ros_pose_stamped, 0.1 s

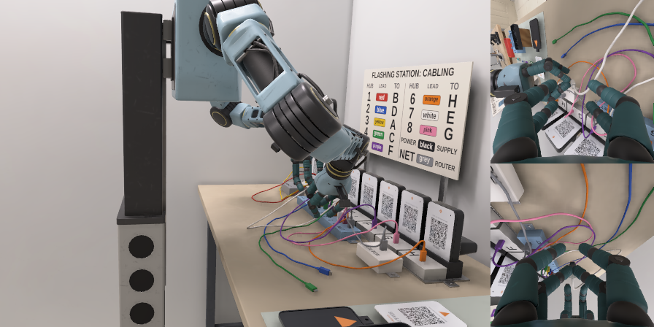R 336 -87 115, 0 57 -82, -100 0 0, 17, tips 19 -17 131, 19 17 131, -19 7 128, -19 -6 128. L 330 -10 167, 0 -70 -71, 0 71 -70, 43, tips 19 30 131, 19 -30 131, -19 -30 132, -19 30 131. Base. Camera -68 -1040 407, 20 96 -18, 98 -20 3
right_pose: {position: {x: 0.3365, y: -0.0867, z: 0.1146}, orientation: {x: -0.674, y: 0.676, z: 0.210, w: 0.212}}
right_gripper: {position: 0.0173}
right_thumb: {thumb_x: 0.0186, thumb_y: -0.0166, thumb_z: 0.1310}
right_index: {index_x: 0.0186, index_y: 0.0169, index_z: 0.1314}
right_middle: {middle_x: -0.0186, middle_y: 0.0068, middle_z: 0.1282}
right_ring: {ring_x: -0.0186, ring_y: -0.0064, ring_z: 0.1282}
left_pose: {position: {x: 0.3297, y: -0.0100, z: 0.1666}, orientation: {x: 0.000, y: -0.925, z: 0.381, w: 0.002}}
left_gripper: {position: 0.0434}
left_thumb: {thumb_x: 0.0187, thumb_y: 0.0301, thumb_z: 0.1311}
left_index: {index_x: 0.0186, index_y: -0.0295, index_z: 0.1314}
left_middle: {middle_x: -0.0186, middle_y: -0.0300, middle_z: 0.1316}
left_ring: {ring_x: -0.0186, ring_y: 0.0298, ring_z: 0.1311}
base: {forward: 0.0000, left: 0.0000, turn_left: 0.000}

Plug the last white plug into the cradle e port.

right_pose: {position: {x: 0.3363, y: -0.0868, z: 0.1143}, orientation: {x: -0.674, y: 0.676, z: 0.210, w: 0.212}}
right_gripper: {position: 0.0171}
right_thumb: {thumb_x: 0.0186, thumb_y: -0.0166, thumb_z: 0.1314}
right_index: {index_x: 0.0186, index_y: 0.0168, index_z: 0.1314}
right_middle: {middle_x: -0.0186, middle_y: -0.0072, middle_z: 0.1202}
right_ring: {ring_x: -0.0186, ring_y: 0.0085, ring_z: 0.1202}
left_pose: {position: {x: 0.3296, y: -0.0100, z: 0.1667}, orientation: {x: 0.000, y: -0.925, z: 0.381, w: 0.002}}
left_gripper: {position: 0.0440}
left_thumb: {thumb_x: 0.0187, thumb_y: 0.0305, thumb_z: 0.1311}
left_index: {index_x: 0.0186, index_y: -0.0298, index_z: 0.1314}
left_middle: {middle_x: -0.0186, middle_y: -0.0303, middle_z: 0.1316}
left_ring: {ring_x: -0.0186, ring_y: 0.0301, ring_z: 0.1311}
base: {forward: -0.0001, left: 0.0000, turn_left: 0.000}
